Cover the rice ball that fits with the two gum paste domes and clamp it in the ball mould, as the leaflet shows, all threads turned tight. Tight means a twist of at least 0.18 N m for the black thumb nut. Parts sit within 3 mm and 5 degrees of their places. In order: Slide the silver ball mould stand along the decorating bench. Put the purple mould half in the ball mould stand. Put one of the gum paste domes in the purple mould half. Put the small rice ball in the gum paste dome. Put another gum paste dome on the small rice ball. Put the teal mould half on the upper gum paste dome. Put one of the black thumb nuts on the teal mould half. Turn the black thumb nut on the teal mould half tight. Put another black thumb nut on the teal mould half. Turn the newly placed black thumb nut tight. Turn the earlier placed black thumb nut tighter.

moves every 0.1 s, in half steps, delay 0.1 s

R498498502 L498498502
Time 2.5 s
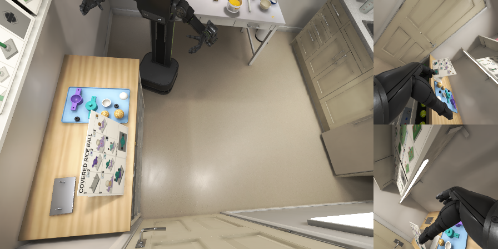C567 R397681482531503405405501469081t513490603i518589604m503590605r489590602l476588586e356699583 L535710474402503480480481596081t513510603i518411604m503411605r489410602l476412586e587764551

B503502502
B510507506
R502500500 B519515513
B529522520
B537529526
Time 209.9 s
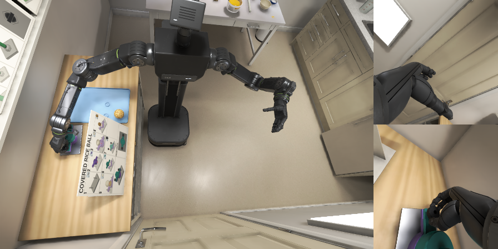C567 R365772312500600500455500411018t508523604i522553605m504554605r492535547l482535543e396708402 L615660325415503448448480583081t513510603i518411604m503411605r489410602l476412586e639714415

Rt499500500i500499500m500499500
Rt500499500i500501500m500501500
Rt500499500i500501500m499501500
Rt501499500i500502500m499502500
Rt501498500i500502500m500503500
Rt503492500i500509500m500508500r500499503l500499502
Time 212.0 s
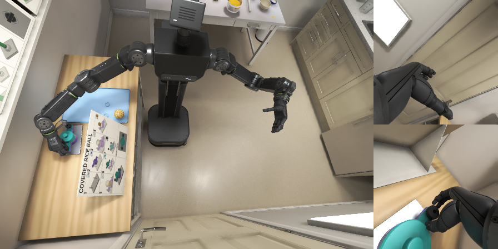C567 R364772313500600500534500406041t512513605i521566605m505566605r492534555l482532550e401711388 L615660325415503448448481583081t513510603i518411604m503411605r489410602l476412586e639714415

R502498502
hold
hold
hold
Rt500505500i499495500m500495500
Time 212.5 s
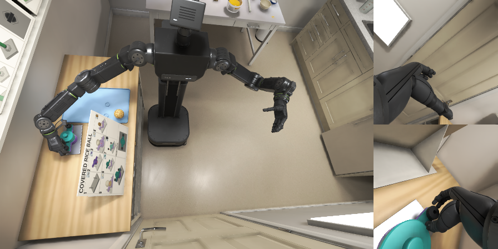C567 R365772312500600500535500406041t512513605i521566605m505566605r492534555l482532550e401711387 L615660325415503448448480583081t513510603i518411604m503411605r489410602l476412586e639714415

hold
Rt500505500i500495500
R500498502t500505500i500495500m500495500
Rt500504500i500495500
Rt500505500i500495500m500496500
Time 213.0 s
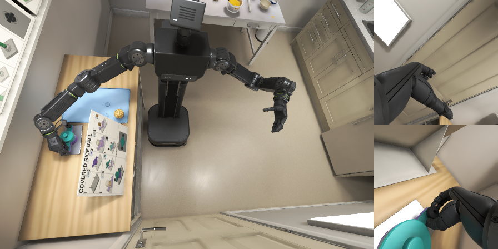C567 R364772312500600500535500406026t512520605i520558605m505558605r492534555l482532550e401711387 L615660325415503448448481583081t513510603i518411604m503411605r489410602l476412586e639714415

Rt500505500i500495500m500495500
Rt500500499i500499500
Rt501506498i499497499m500498499
Rt502519494i499491497m500493497r500500498l500501499
Rt503530489i498486495m500489494l500500498
Ri498486495m499488495r500500497l501500498
R498498502500524500500i498485495l501500498
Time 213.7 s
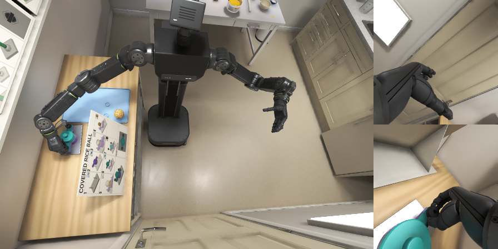C567 R364772313500600500534500406020t513523604i520556605m505555604r492534554l482533548e401711387 L615660325415503448448481583081t513510603i518411604m503411605r489410602l476412586e639714415

R498498502502566502500t503530487i498484494m499487494r500500498l501500498
R498498502500602502500t503531487r500500498l500500498
R502498502498620500500i497483494m500488495r500500498l500500498e469474583
R504498501496616501500r500500498l500500498e487496554
R502498500494584499500t509529487m500486494r500500498
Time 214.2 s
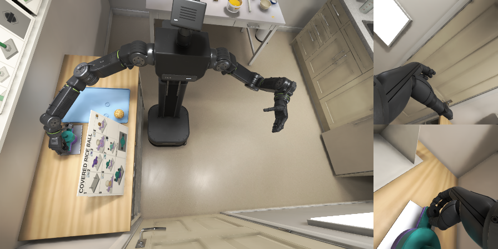C567 R365772313500600503482502402018t507525604i522555605m504556605r492534551l483533545e396709401 L616660325415503448449480583081t513510603i518411604m503411605r489410602l476412586e639714415

hold
R498496500t514529487m500484493r500501498l500501499
hold
Rt515529487
hold
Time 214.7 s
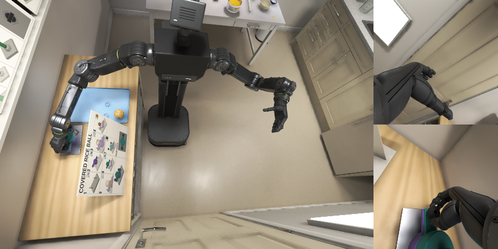C567 R365772313501600500455500411018t506524603i522553605m505556605r492535548l482534544e397710403 L615660325415503448449480583081t513510603i518411604m503411605r489410602l476412586e639714415

Rt508516495i497493497m500492497
Rt499500500i500499500m500500501
Rt499500500i500501500m500501500
Rt500499500i500502500m500502500
Rt501499500i500502500m500502500
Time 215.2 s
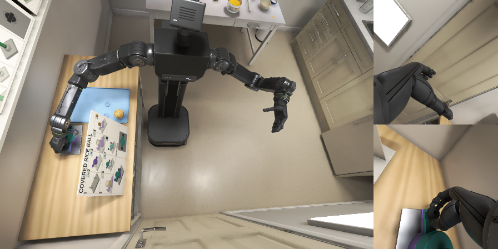C567 R365772312500600500455500411022t505522604i523555605m505557605r492535548l482534544e397710403 L615660325415503448448480583081t513510603i518411604m503411605r489410602l476412586e639714415

Rt501498500i500503500m500503500
Rt503491500i500509500m500509500r500500502l500500502
Rt505491500i498509500r500500503l500499503
Rt505494500m500505500r500499503l500499502
Rt504498500r500499505l500499504
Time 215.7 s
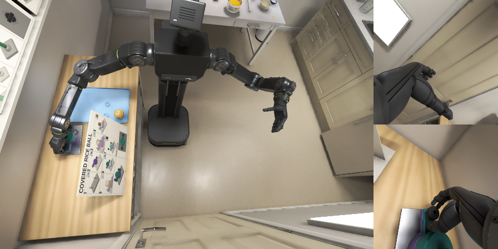C567 R364772312500600500455500411040t510513604i521565605m505566605r492534551l482533546e397710403 L615660325415503448448480583081t513510603i518411604m503411605r489410602l476412586e639714415

Ri499501500
Rr499501503
R501500504500480500500r499500501
R501500504502444500500t501500500r500500501l500500501
R499498504502408502500r500500501
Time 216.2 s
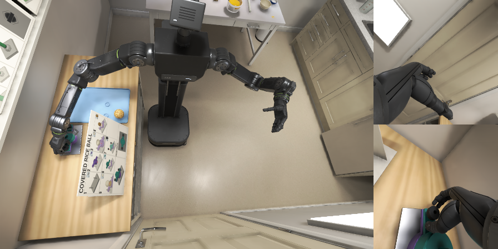C567 R365772313501600501464501407041t512513604i520566605m505566605r491534555l482532549e397710402 L615660325415503448448481583081t513510603i518411604m503411605r489410602l476412586e639714415

R496496501500384500500
R498496500496378501500
R504498499494406499500t498498501
R506500501496444499500t497495501
R504498501t498496501
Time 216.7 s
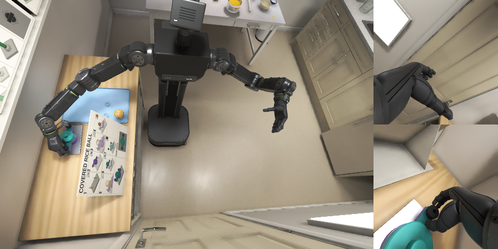C567 R364772312500600500532500405040t513514605i520566605m505566605r492534556l482532550e401712389 L615660325415503448448480583081t513510603i518411604m503411605r489410602l476412586e639714415

hold
Rt500499500
hold
Rt501506499i500495500m500495500
Rt501506500
hold
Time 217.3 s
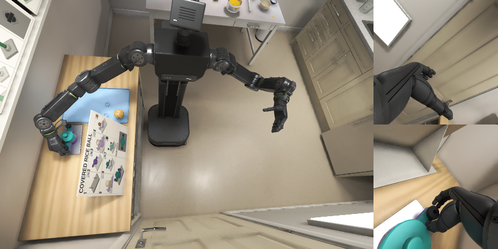C567 R364772313500600501534501406036t512515604i520563605m505564605r492534556l482532550e401711387 L615660325415503448448480583081t513510603i518411604m503411605r489410602l476412586e639714415

Rt500504500i500496500m500495500
Rt500504500i500496500
Rt500504500i500496500m500495500
Rt500504500i500496500m501495500
Rt500499500i500496500m501495500
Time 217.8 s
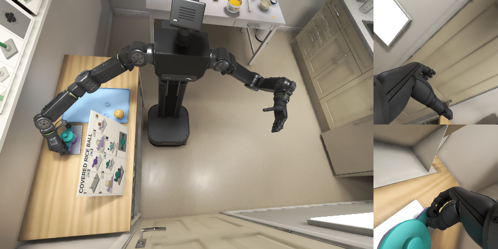C567 R364772313500600501534501406024t513521605i520558605m505557605r492534556l482532550e401711387 L615660325415503448448481583081t513510603i518411604m503411605r489410602l476412586e639714415

Rt500506498i499498499m500498499
Rt502519494i499493498m499493497r500500498l501501499
Rt503530488i498488496m499488494l501500498
Rt504532486i498486495m499486493r500500497
Rt504531487i498485495l501500498
Rm500486494r500500498l501500498
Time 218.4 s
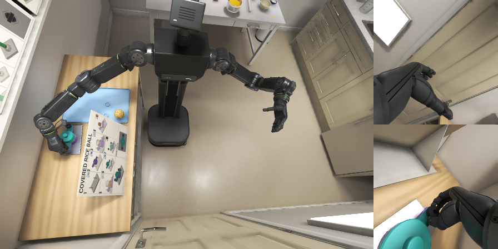C567 R364772313500600501534501406019t513524604i520556605m504555604r492534553l483533548e401711387 L615660325415503448448481583081t513510603i518411604m503411605r489410602l476412586e639714415

R500498502500524500500r500500498
R498498502500566500500r500500498l500500498
R499498504500604500500
R503498504498622500500r500500498l500500498e475484584
R502498500496610501500e489494554
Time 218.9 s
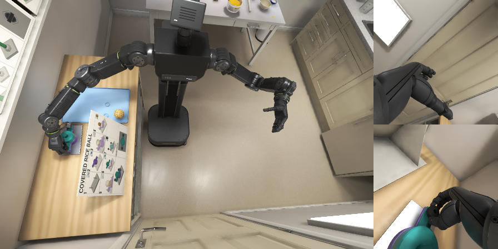C567 R365772313500600503490502401019t509525604i522555605m505557605r492534550l482533545e397710399 L616660325415503448448480583081t513510603i518411604m503411605r489410602l476412586e639714415

R502498500494574501500t509529487m499483492r500500498l500501499
R498498500496538501500
Rt514529487r500501499l500501499
hold
R500498502500502500500t515529487i496486495m499485493r500501499l500501499
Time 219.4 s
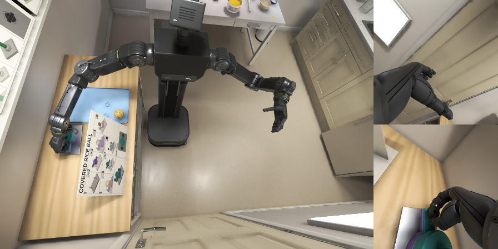C567 R364772313500600500459500409018t506525603i522555605m505555604r492534548l482534543e397711403 L615660325415503448449480583081t513510603i518411604m503411605r489410602l476412586e639714415

hold
Rt516530487i496485495r500501499
Rt513526490i497487496m501488495
Rt506511497i499494498m501495498
Rt499500500i500500499m500501500r500499500
Rt499499500i500501500m499501500
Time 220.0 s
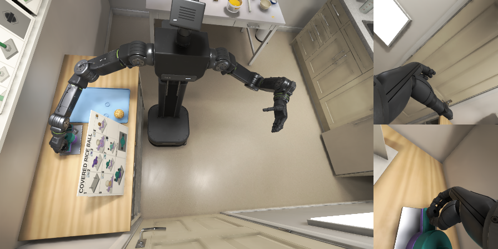C567 R364772313500600500458500409019t507524604i522555605m505555605r492535547l482535543e397711403 L615660325415503448448481583081t513510603i518411604m503411605r489410602l476412586e639714415

Rt500499500i500502500m499502500
Rt501499500i500502500m500502500
R500498502t501496500i500504500m500504500r500500501
Rt504489500i499509500m501509500r500499502l500499501
Rt505490500i499507500m501507500r500500505l500498505
Rt505494500r500500504l500499503
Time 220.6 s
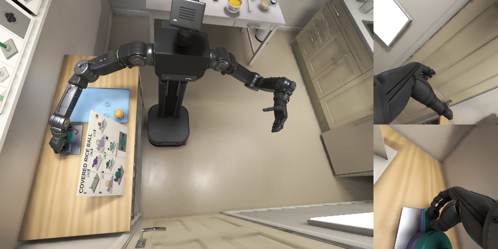C567 R364772313500600500458500409030t507518604i521561605m504561605r492534548l482535543e397711403 L615660325415503448448481583081t513510603i518411604m503411605r489410602l476412586e639714415

R502498502500498500500r500500503
R502500502500468500500t502501501i499500501r500500502l500500501
R501500504502430500500
R497498504502394500500r500500502
R496496503500376500500r499500502l501500503
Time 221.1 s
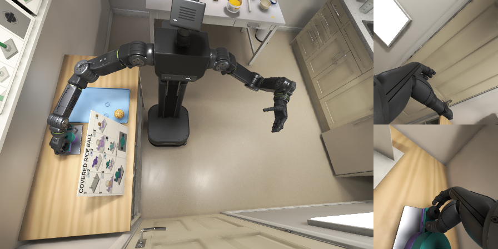C567 R364772313500600502478502402040t512513605i520565606m505565605r492534553l482533547e397711400 L615660325415503448448481583081t513510603i518411604m503411605r489410602l476412586e639714415

R502496500496390499500
R504496499494428499500t497495500r500500501l500500501
Rl500500501
hold
R503498504
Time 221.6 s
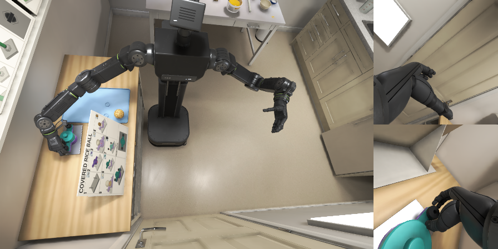C567 R364772312500600500533500406039t512514605i520565606m505565605r492534555l482533549e401712388 L615660325415503448448480583081t513510603i518411604m503411605r489410602l476412586e639714415

hold
Rt501503500i500496500m501498501
Rt501505500i500494500m501496501
Rt501506500i500494500
R500498502t500505500i500494500m500494500
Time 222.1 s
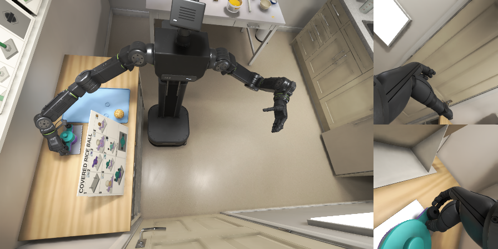C567 R364772313500600500534500406033t512517605i520561606m506563606r492534555l482533550e401712388 L615660325415503448448480583081t513510603i518411604m503411605r489410602l476412586e639714415

Rt500505500i500494500m500494500
Rt500505500i500494500m500494500
Rt500505500i500499500m500494500
Rt500502499i500497499m500498499
Rt502515496i499491497m499493497r500500499l500500499
Rt503526490i498484495m499488494r500500497l500500498
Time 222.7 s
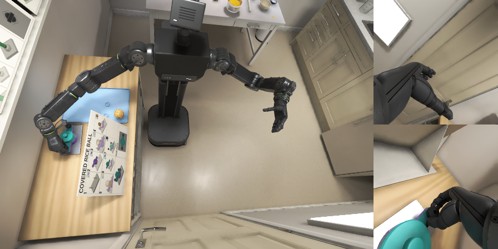C567 R364772313500600500534500406022t512521605i520556606m505556606r492534555l482533550e401712388 L615660325415503448448481583081t513510603i518411604m503411605r489410602l476412586e639714415

R500498502500510500500t503528489i498484495m499487494l501500498
R498498502500548500500t504528489i497484495m500487495l501500498
R496498503502590500500t504528488i497484494m500487494r500500498l501500498
R501498504500616500500t506531486i496482493m499485493r500500498l500500498
R504498501498622500500r500500498l500500498e485492567
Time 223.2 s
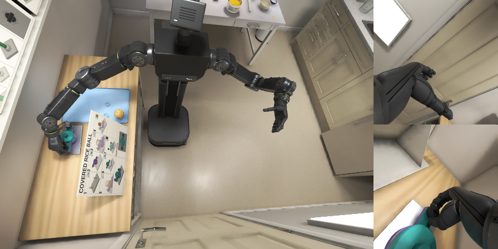C567 R364772313500600503497503400019t508524604i522555606m506556605r492534551l483533547e398711398 L616660325415503448449480583081t513510603i518411604m503411605r489410602l476412586e639714415

R504496499494590501500t510529487m499484493r500500498l500500498
R500496500494554501500t512529487r500500498
hold
Rt516530487m499483492r500501498l500501498
hold
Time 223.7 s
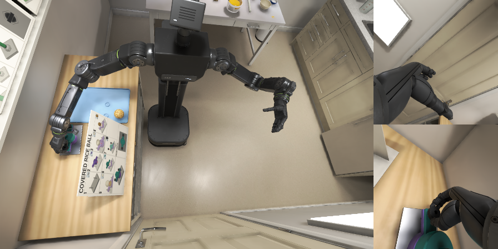C567 R365772312500600500458500409018t505524603i521553605m506557605r492533549l482533545e397711403 L615660325415503448448480583081t513510603i518411604m503411605r489410602l476412586e639714415

Rt517530486
Rt510518495i498491497m499490496
Rt500502500i500499500m500499500r500499501l500499501
Rt499499500i500501500m500501500
Rt500499500i499502500m500501500
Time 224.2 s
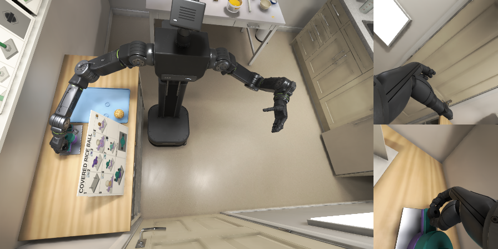C567 R365772312500600500458500409021t504523604i522554606m506558606r492533549l482533544e397711403 L615660325415503448448480583081t513510603i518411604m503411605r489410602l476412586e639714415

R498498502t500499500i499502500m500502500
Rt500498500i499502500m500502500
Rt503492500i499508500m500507500r500500501l500500501
Rt506490500i499511499m499508499r500500502l500500503
Rt506493501i499508500m499505500r499501504l500499503
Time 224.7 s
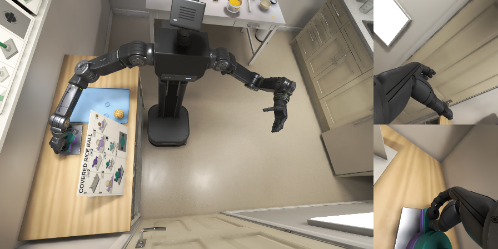C567 R364772313500600500458500409035t507516604i521563605m506564605r492533550l482533545e397711403 L615660325415503448449481583081t513510603i518411604m503411605r489410602l476412586e639714415

Rt505497501r499500503l501499502
Ri500499500l500500503
Ri500499500r500500502
R500498502500482500500
R501500504502444500500r500500502
R499500504502408500500
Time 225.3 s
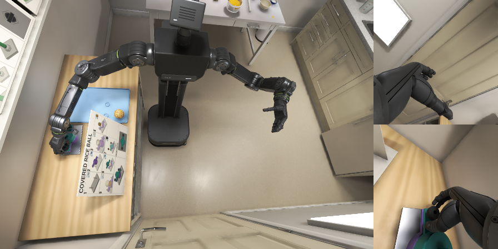C567 R365772312500600500462500408041t512513605i520566605m505566606r492534554l482533549e397711402 L615660325415503448448481583081t513510603i518411604m503411605r489410602l476412586e639714415

R496498503500380500500r500500501
R498496500496380499500
R504496499496412499500
R506498501496452499500t497495500
hold
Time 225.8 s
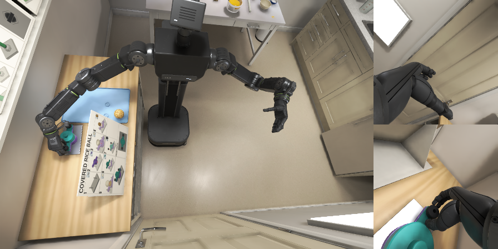C567 R364772312500600501531501405039t513514605i520566605m505566606r492534555l482533550e401712388 L615660325415503448448480583081t513510603i518411604m503411605r489410602l476412586e639714415

hold
hold
R500498502t501501500i500499500m500498500
Rt501505500i500495500m500494500
hold
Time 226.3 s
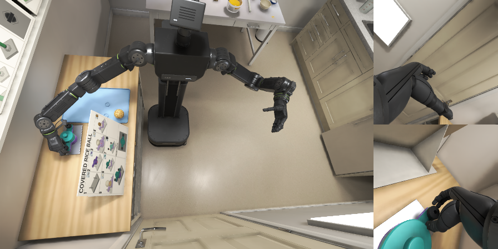C567 R364772313500600500534500406039t512514605i520565605m505565606r492534555l482533550e401712387 L615660325415503448448480583081t513510603i518411604m503411605r489410602l476412586e639714415

Rt501505500i500495500m500494500
Rt500505500i500494500m500494500
Rt500505500m500494500
Rt500505500i500494500m500494500
Rt500500499i500494500m500500499
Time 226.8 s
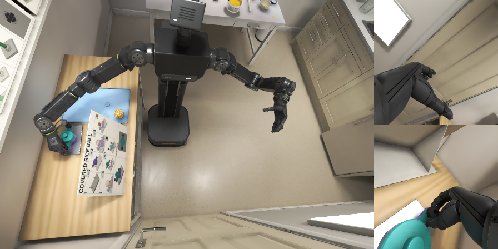C567 R364772313500600500534500406023t513521605i520557606m505557606r492534555l482533550e401712387 L615660325415503448448480583081t513510603i518411604m503411605r489410602l476412586e639714415

Rt501510498i499495499m500495498
Rt502522492i498491496m499489495r500500498l501501498
Rt503528489i498488495m499486494
Rt502523492i498489496m499488495r500500497
Rl500500498
R498498502500532500500t502521493r500500498
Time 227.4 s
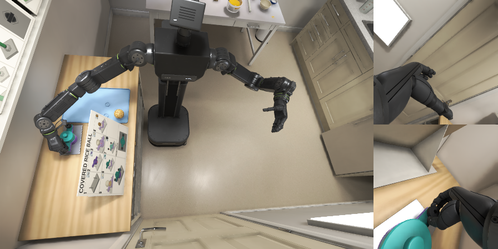C567 R364772313500600500534500406020t513523604i520556605m505556605r492534553l482534548e401712387 L615660325415503448448481583081t513510603i518411604m503411605r489410602l476412586e639714415

R496498503502574502500r500500498l500500498
R499498504500610502500t502523492r500500498
R502498502498624500500t504525490i498486496m500487495r500500498l500501498e478492578
R502496500494606499500t507528488i497485495m500484493r500500498
R500496500494568499500t511529488i497485495m500482492r500501498l500501498
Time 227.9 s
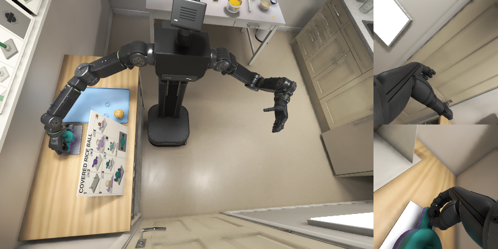C567 R365772313500600502478502402019t506524603i521554605m505557606r492533550l482534545e397711402 L616660325415503448448480583081t513510603i518411604m503411605r489410602l476412586e639714415

Rt513529488m499481492
Rt515529487
hold
Rt516530486m500483492r500501499
R499496504500504500500
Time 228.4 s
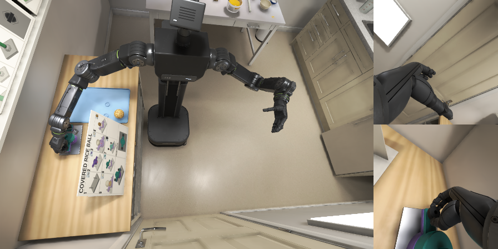C567 R364772313500600500458500409018t505525603i521554605m503555605r492534548l482535543e397711403 L615660325415503448449481583081t513510603i518411604m503411605r489410602l476412586e639714415

R497496504500516500500t516530487i497484494
R495496505500526502500
R497496504500526502500
Rt515530486i496483493m501486494r499501499
hold
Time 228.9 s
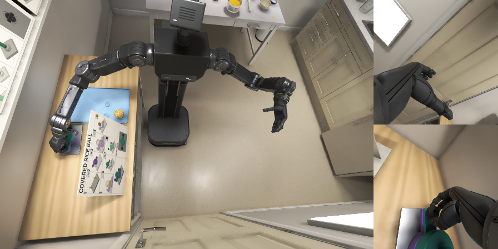C567 R364772313500600500449500414017t508524604i522555605m503554605r492535547l482535543e398712403 L615660325415503448448480583081t513510603i518411604m503411605r489410602l476412586e639714415

hold
hold
Rt512523491i496486495m501490496
Rt504508498i498495499m500496499
Rt500499500i500501500m499500500
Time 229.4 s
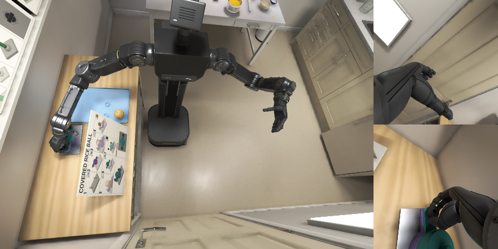C567 R364772313500600500447500415019t509524604i521556605m505554605r491536547l482535543e398712403 L615660325415503448448480583081t513510603i518411604m503411605r489410602l476412586e639714415

Rt500499500m499501500
Rt500499500i500502500m500502500
Rt501498500i500502500m500502500
Rt501494500i500505500m500505500r500499501l500500501
Rt503490500i499510500m501509500l500499503
Rt503492501i499507500r500500504
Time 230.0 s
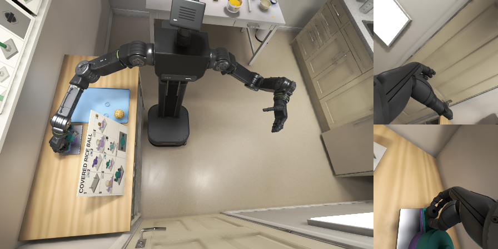C567 R364771313500600500447500415029t509519604i522561606m504559605r491535547l481535544e398712403 L615660325415503448449481583081t513510603i518411604m503411605r489410602l476412586e639714415

Ri498503500r500499503l501498504
Rt502499500r500499506l501499503
Rl500500502
Rr500500504l500500501
R502500502l500500501
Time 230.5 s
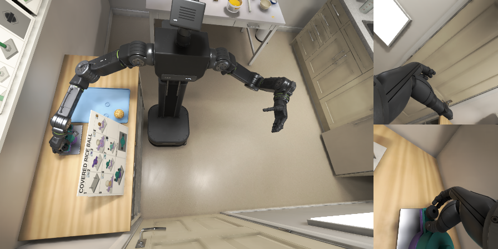C567 R364771313500600500447500415040t512513604i520566606m505565605r491534554l482533548e398712403 L615660325415503448448481583081t513510603i518411604m503411605r489410602l476412586e639714415

R506500499500494500500
R506500499500466498500l501500501e499498496
R504498499500434498500
R500498502500408500500
R498496502500398500500l500500501
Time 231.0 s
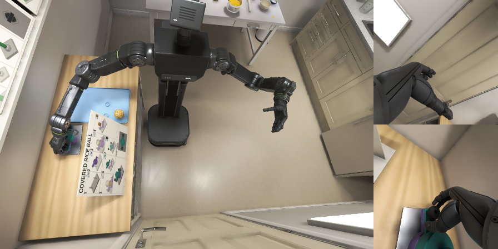C567 R365772313500600501460501408040t512513604i520566606m505565605r491534555l482533549e398712403 L615660325415503448448480583081t513510603i518411604m503411605r489410602l476412586e639714415

R498496500498394500500
R500498500498398500500
R502498500496424499500
Rt497496501
Rt498496501
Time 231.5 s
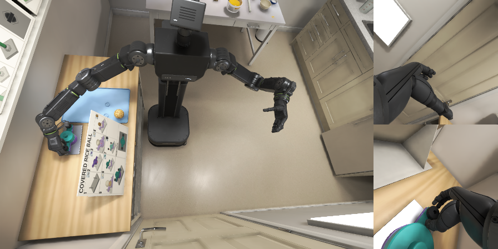C567 R364772312500600500530500405039t513514604i520566606m505565605r491534555l482533550e401712388 L615660325415503448448480583081t513510603i518411604m503411605r489410602l476412586e639714415

Rt500499500
R503498504
hold
hold
hold
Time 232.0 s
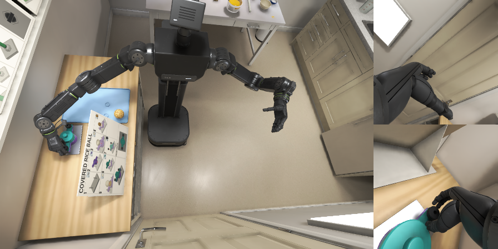C567 R364772312500600500534500406040t512513604i520566606m505565605r491534555l482533550e402712387 L615660325415503448448480583081t513510603i518411604m503411605r489410602l476412586e639714415

Rt501505500i500494500m501495500
hold
Ri500494500m500495500
Rt500504500i500494500m500495500
Rt500504500i500494500m500495500
Ri500494500m500495500
